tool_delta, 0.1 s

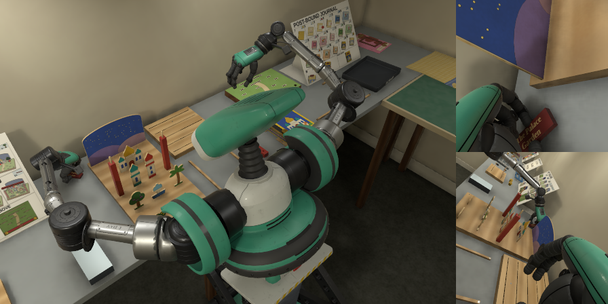R 40 732 1138, -22 97 -11, -87 -25 -43, 35, tips 15 22 124, 24 72 125, 6 72 125, -10 40 66, -21 39 60. L -575 991 935, -22 97 6, -24 0 -97, 10, tips 18 -29 107, 18 -63 108, 7 -44 63, -10 -42 57, -22 -41 51. Base. Camera 992, 0 68 73, 100 0 0

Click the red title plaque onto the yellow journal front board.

R500500500500500500501t500500500i500501500r500500500l501500499 L491504465503496497490t500498499i501504498m500500500r500498499l500499500 B500500500
